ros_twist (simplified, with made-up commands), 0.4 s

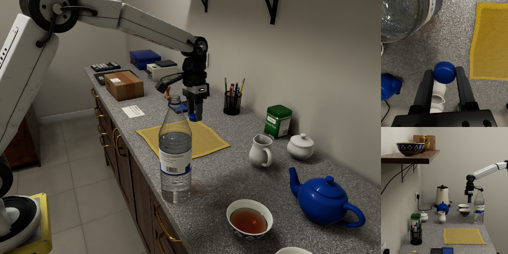R 602 94 219, -1 -8 -100, -8 99 -8, 31. Camera 267 -505 553, 41 77 -48, 88 -47 1

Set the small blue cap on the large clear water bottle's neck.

twist: {linear: {x: -0.051, y: -0.036, z: 0.202}, angular: {x: 0.10, y: 0.06, z: 1.53}}
gripper: {position: 0.000}
